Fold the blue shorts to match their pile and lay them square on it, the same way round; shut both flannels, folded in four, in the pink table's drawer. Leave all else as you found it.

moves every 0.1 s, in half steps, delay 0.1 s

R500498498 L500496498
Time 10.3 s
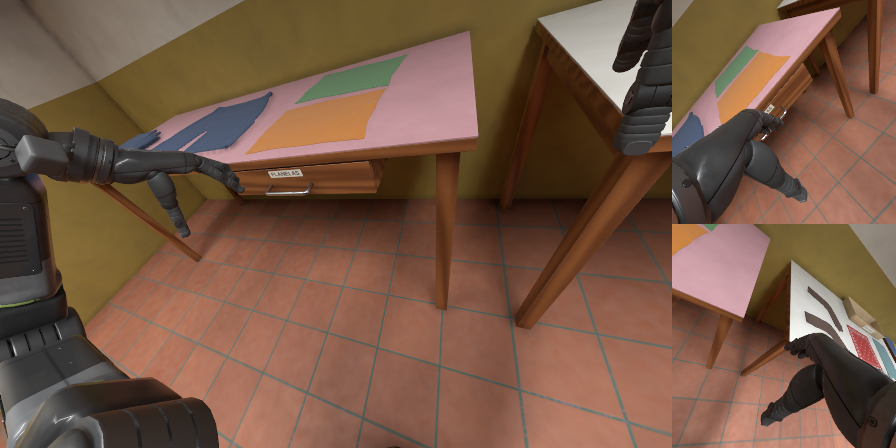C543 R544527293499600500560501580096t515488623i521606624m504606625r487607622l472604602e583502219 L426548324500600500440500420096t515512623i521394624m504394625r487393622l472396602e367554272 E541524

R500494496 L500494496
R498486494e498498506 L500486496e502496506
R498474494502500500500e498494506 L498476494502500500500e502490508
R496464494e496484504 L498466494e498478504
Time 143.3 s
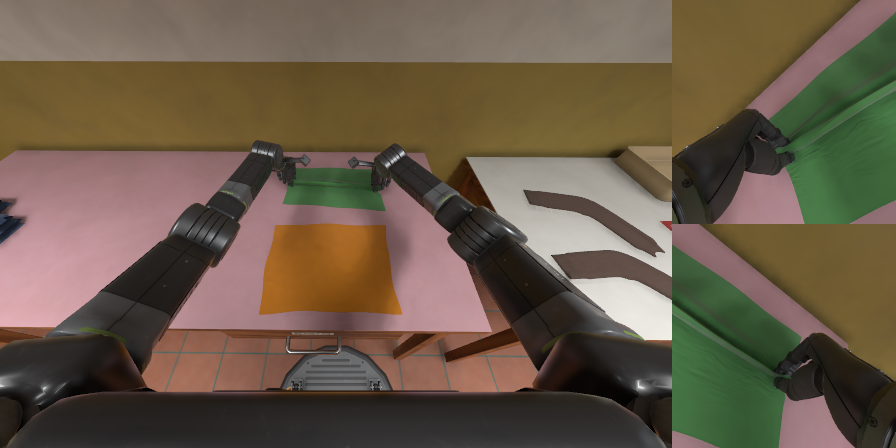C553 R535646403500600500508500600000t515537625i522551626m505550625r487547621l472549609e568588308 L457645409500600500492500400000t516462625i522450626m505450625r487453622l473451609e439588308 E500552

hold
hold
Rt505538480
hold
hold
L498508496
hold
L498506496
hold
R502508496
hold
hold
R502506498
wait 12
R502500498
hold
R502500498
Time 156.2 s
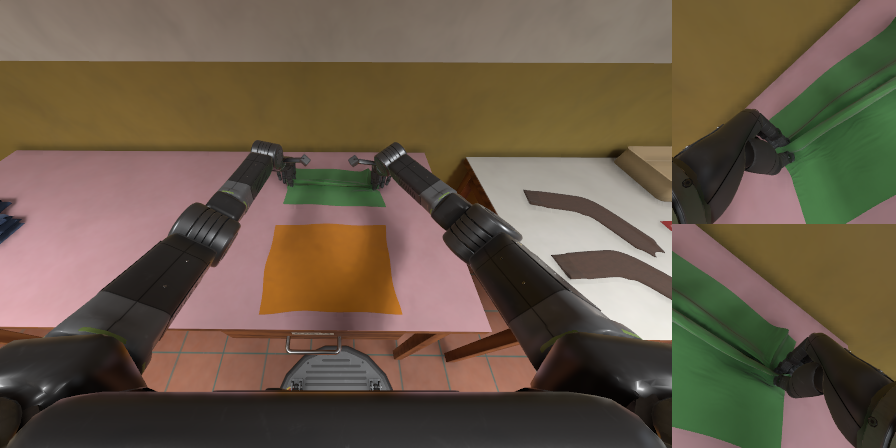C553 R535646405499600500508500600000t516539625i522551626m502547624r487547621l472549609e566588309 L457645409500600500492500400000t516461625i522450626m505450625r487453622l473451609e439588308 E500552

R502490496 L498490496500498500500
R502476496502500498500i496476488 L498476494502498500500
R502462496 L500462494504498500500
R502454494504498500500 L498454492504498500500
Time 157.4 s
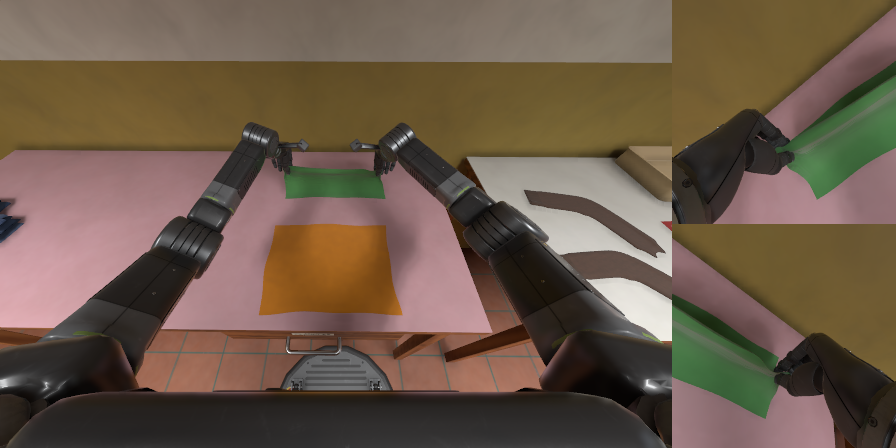C553 R535627402501600509505491599000t516542625i522553627m502547624r487547621l472549609e578586307 L457627405500600509495509401000t516461625i522450626m505450625r487453622l473451609e428595302 E500552

R499468474514498499500 L499468470512498497500
R498470468512498499500e535504482 L496470466512496497500
R498470466512498499500 L498472460514498497500
R498474462512498499500 L496472458514498499500
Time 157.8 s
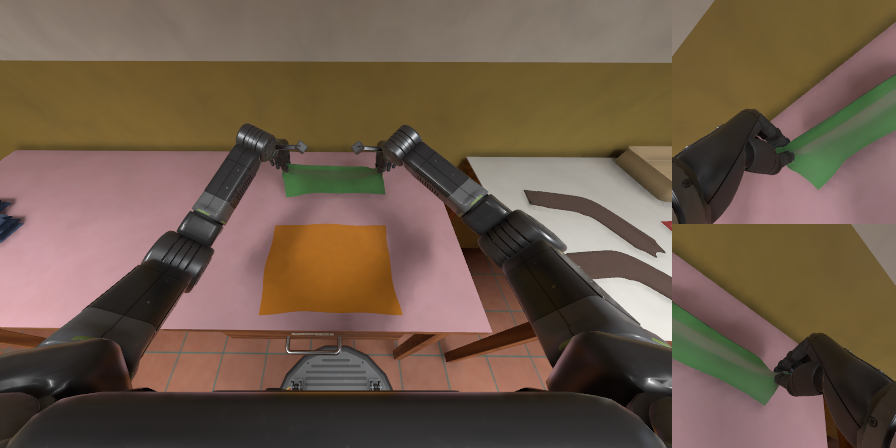C553 R535621398501598518503482598000t516542625i522553626m502547624r487547621l472549609e585587303 L457621399500598518498518402000t516461625i522450626m505450625r487453622l473451609e422600297 E500552

R498476458514498497500 L498476456512498499500
R498476454514498499500 L498476452512498499500
R498478454512498499500 L498478450512498499500
R498484456510498500500 L496482452512498499500e473520471
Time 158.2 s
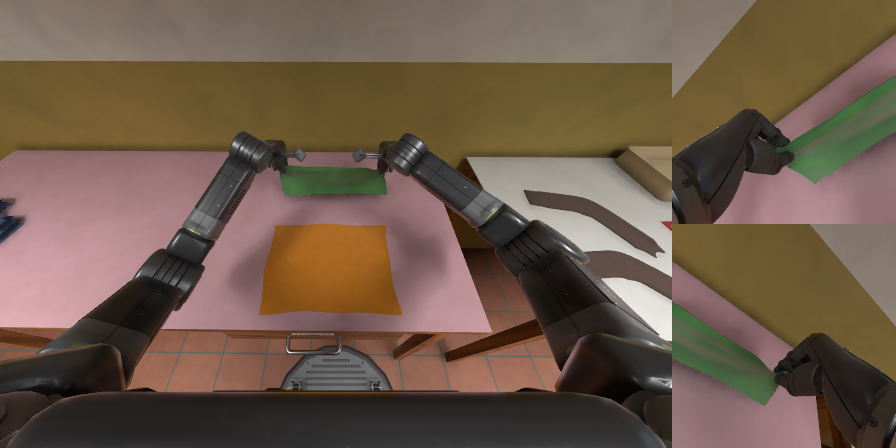C553 R535616390501596527502473596000t516542625i522553626m502547624r487547621l472549609e592590298 L457616391500596527499527404000t516461625i522450626m505450625r487453622l473451609e417606290 E500552

R498486462510498500500 L496486460510498500500e475516475
R499490470508498500500 L498492468506498500500
R499492480 L499494478504498498500
R500496490 L499496488
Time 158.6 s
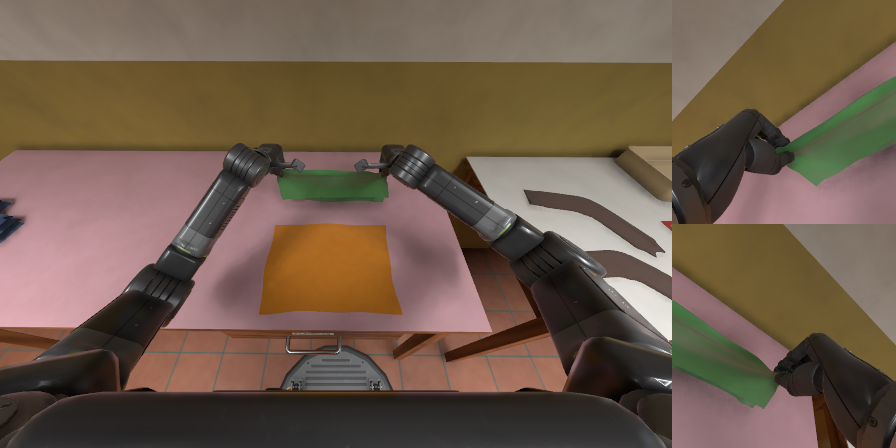C553 R535614383501594533501467594000t516542625i522553626m502547624r487547621l472549609e596592295 L457614384499594533500533406000t516461625i522450626m505450625r487453622l473451609e414608286 E500552

hold
hold
hold
R500496498502500500500
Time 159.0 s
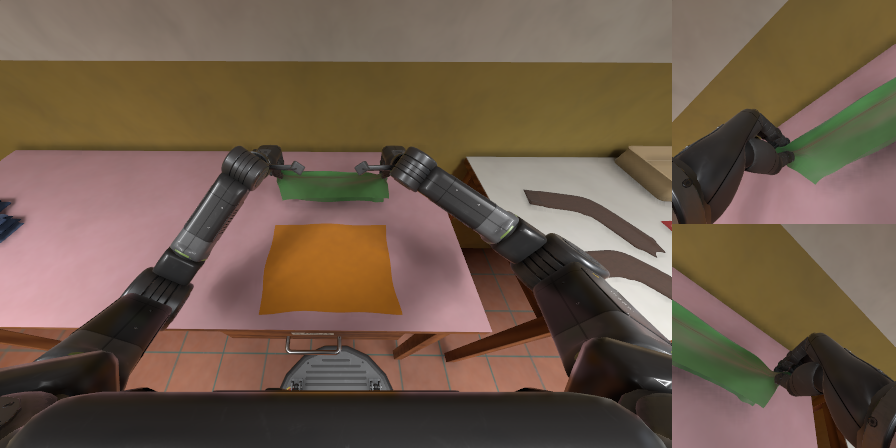C553 R535614383501594533501467594000t516542625i522553626m502547624r487547621l472549609e596592295 L457613383500594534501534406000t516461625i522450626m505451625r487453622l473451609e414609285 E500552

B498504500
R500498496 B495512500
B491520500
B487528500
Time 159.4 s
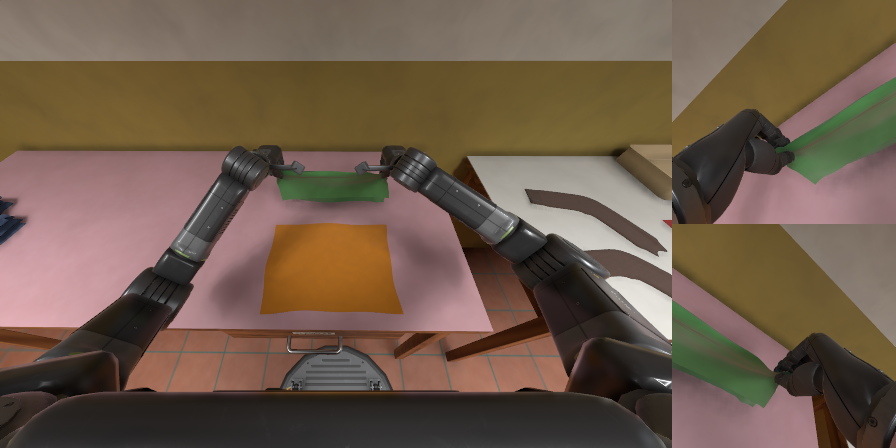C553 R535614382500594534501466594000t516542625i522553626m502547624r487547621l472549609e595592294 L456613382500594533501533406000t516461625i522450626m505451625r487453622l473451609e412609285 E500552

B484536500
B481543499
B478549499
B476553499
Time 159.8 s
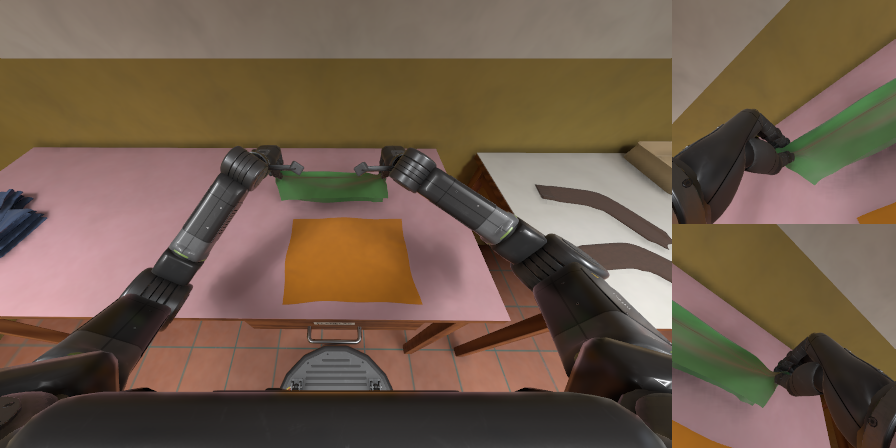C553 R535613382500594534500466594000t516542625i522553626m502547624r487547621l472549609e593592293 L456613382500594533501533406000t516461625i522450626m505450625r487453622l473451609e410609284 E500552

B474558499
B473560499
B472562500
B472563500
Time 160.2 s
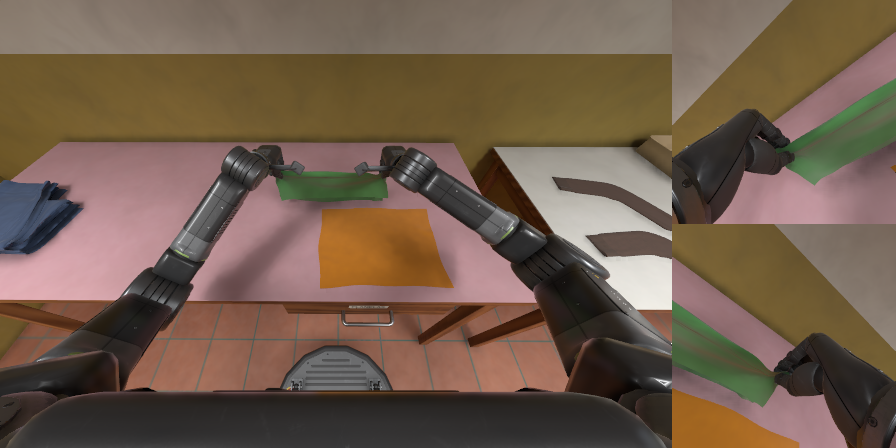C553 R535613383500594534501466594000t516542625i522553626m502547624r487547621l472549609e593592293 L456613383500594533501533406000t516461625i522450626m505451625r487453622l473451609e410609284 E500552

B472563499
R500498500 B472561499
B474558499
B476554499
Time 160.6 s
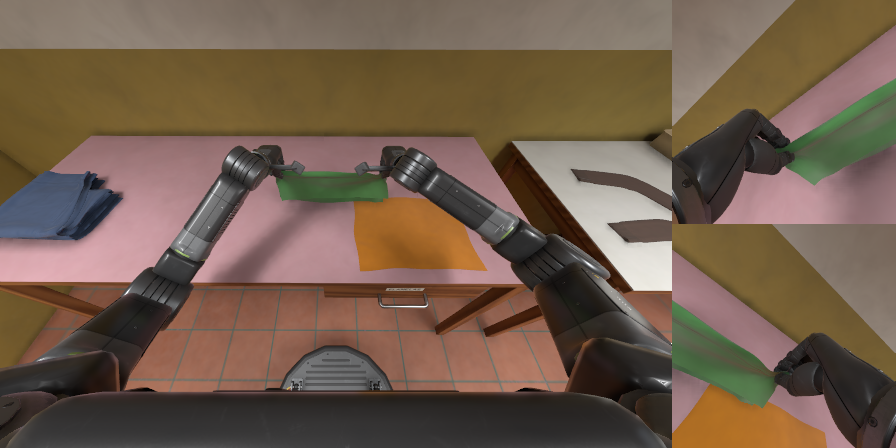C553 R536613383501594534501466594000t516542625i522553627m502547624r487547621l472549609e594592294 L457613383500594533501533406000t516461625i522450626m505451625r487453622l473451609e411609284 E500552

B477550499
B480544500
B483538500
B486531500
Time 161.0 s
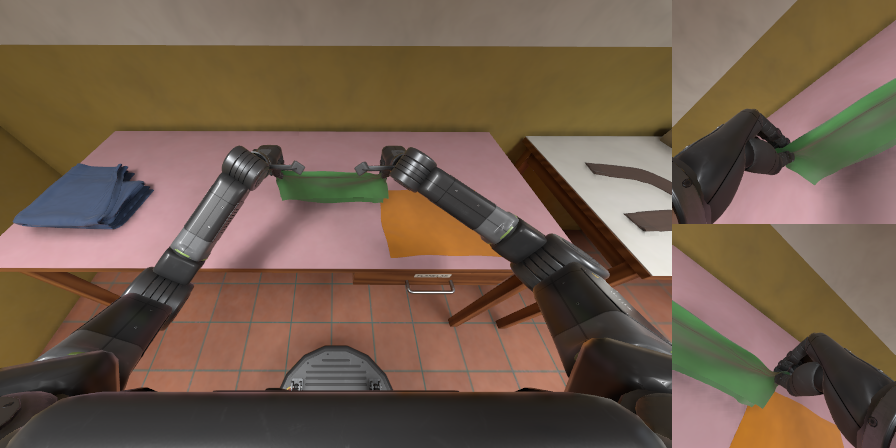C553 R536613383501594534500466594000t516542625i522553627m502547624r487547621l472549609e597592295 L457613383500594534501534406000t516461625i522450626m505451625r487453622l473451609e415609286 E500552

B490523500
B493515500
B497507499
hold
